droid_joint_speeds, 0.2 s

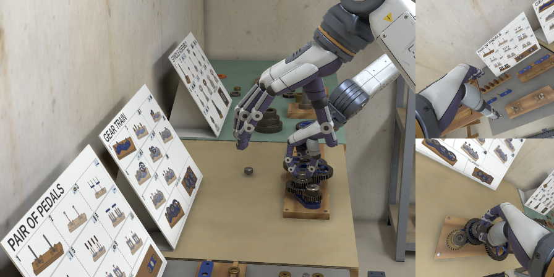R joints 68 87 -93 135 33 -66 86, 416 -364 85, 0 1 -100, 93 -37 -1, 17, tips 15 30 124, 24 63 125, 6 62 126, -10 43 56, -22 42 51. L joints 100 75 -56 119 88 -100 42, 440 337 418, 0 0 -100, -100 0 0, 96, tips 15 12 123, 21 -106 124, 4 -106 125, -13 -107 122, -28 -104 102. Torso joints 710. Base. Camera 422 1222 727, 13 -93 -33, -99 -14 -2

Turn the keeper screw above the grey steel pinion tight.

[0.48, -0.77, -0.38, -0.17, 0.42, -1.65, 1.96, 0.97, 0.000, 0.000, 0.000, 0.000, 0.000, 0.000, 0.000, 0.000, 0.000, 0.000, 0.000, 0.000, 0.000, 0.000, 0.000, 0.00, 0.00, 0.00, 0.00, 0.00, 0.00, 0.00, 0.00, 0.000, 0.000, 0.000, 0.000, 0.000, 0.000, 0.000, 0.000, 0.000, 0.000, 0.000, 0.000, 0.000, 0.000, 0.000, -0.001, 0.000, 0.000, 0.00]
